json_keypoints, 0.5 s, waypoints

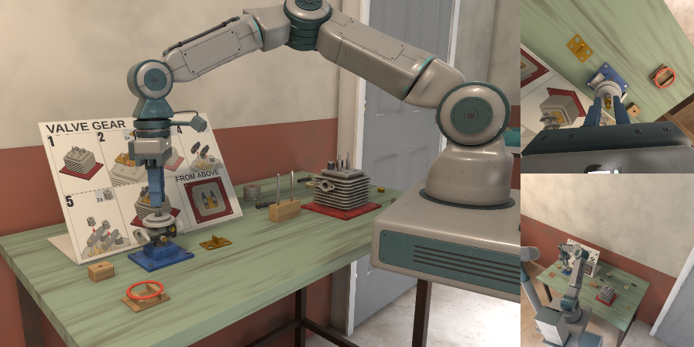R 557 328 124, -1 0 -100, -60 80 1, 22. Base. Camera -27 839 336, 54 -81 -21, -83 -56 0
{"arm": {"points": [558.1, 327.7, 244.2, 569.2, 311.1, 124.1, 544.3, 344.7, 124.4]}, "base": [0.0, 0.0, 0.000]}

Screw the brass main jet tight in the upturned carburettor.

{"arm": {"points": [557.6, 328.0, 244.4, 556.7, 318.0, 124.4, 557.3, 338.0, 124.4]}}
